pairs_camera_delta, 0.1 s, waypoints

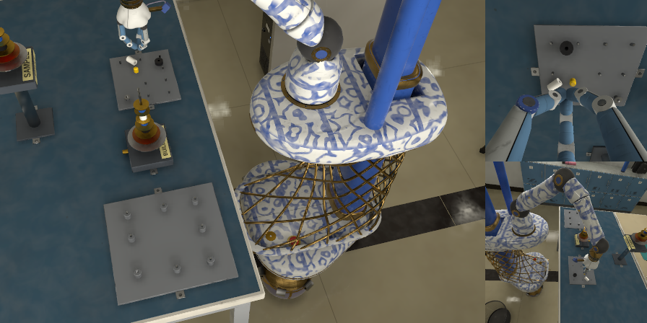R -299 -337 1608, -4 57 82, -24 79 -56, 0, tips 0 -7 147, 6 4 147, -7 4 147. Base. Camera 2028, 3 -58 -82

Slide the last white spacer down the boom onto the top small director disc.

position x=-2 y=+0 z=+3 rotation rx=-0.2 ry=+4.2 rz=+5.9 grip=+29 thumb thumb_x=+0 thumb_y=-17 thumb_z=+0 index index_x=+14 index_y=+8 index_z=-1 middle middle_x=-13 middle_y=+8 middle_z=-1 | base forward=+0 left=+0 turn_left=+0.0
